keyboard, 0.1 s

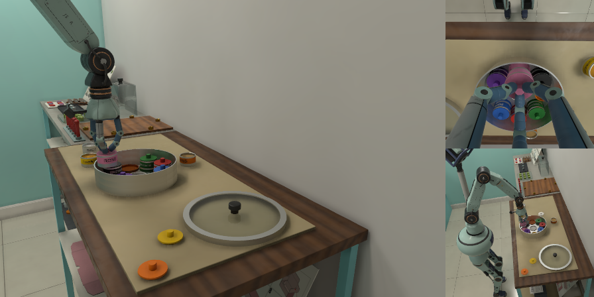R -343 312 987, 1 100 1, -4 -1 100, 10, tips 0 -14 146, 11 7 146, -11 6 146. Base. Camera 444, 0 30 95, 100 -1 0

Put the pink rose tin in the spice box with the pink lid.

> f12 s1 x10
